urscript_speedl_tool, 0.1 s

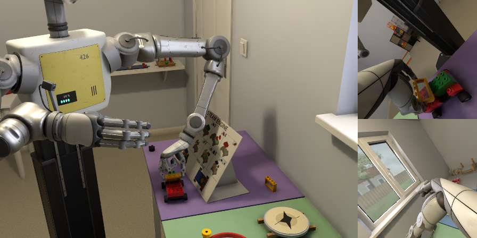R -116 323 720, 85 25 47, 52 -17 -84, 104, tips 9 -10 133, 25 112 135, 7 113 135, -11 113 131. L -55 780 1223, 4 94 -34, 98 3 21, 38, tips 12 -12 134, 17 -84 135, 7 -48 68, -11 -46 60. Base. Camera 879, -1 40 92, 100 4 0

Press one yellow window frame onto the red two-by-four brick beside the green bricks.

speedl(in_tool([0.000, 0.000, 0.000, 0.00, 0.00, 0.00]), a=5) # right
rq_move(0) # right
set_thumb([0.000, 0.000, 0.000]) # right
set_index([0.000, 0.000, 0.000]) # right
set_middle([0.000, 0.000, 0.000]) # right
set_ring([0.000, 0.000, 0.000]) # right
speedl(in_tool([0.043, -0.010, -0.004, -0.04, 0.11, 0.10]), a=5) # left
rq_move(197) # left
set_thumb([0.000, 0.000, -0.010]) # left
set_index([0.000, 0.000, 0.000]) # left
set_middle([0.000, 0.000, 0.000]) # left
set_ring([0.000, 0.000, 0.000]) # left
set_base([0.000, 0.000, 0.00])
